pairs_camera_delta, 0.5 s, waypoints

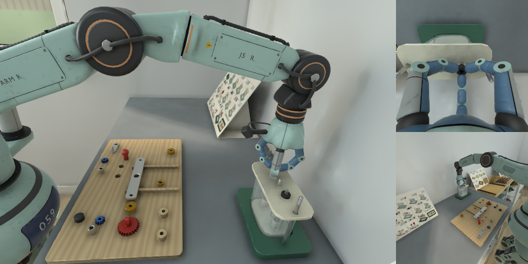R 194 98 537, -4 87 50, 43 -44 79, 15, tips 0 -16 131, 13 7 132, -14 7 132. Base. Camera 492, 4 -87 -49

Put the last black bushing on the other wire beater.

position x=+2 y=+8 z=+6 rotation rx=+0.0 ry=+0.0 rz=-0.1 grip=-15 thumb thumb_x=+0 thumb_y=+9 thumb_z=-6 index index_x=-14 index_y=-8 index_z=-11 middle middle_x=+14 middle_y=-9 middle_z=-11
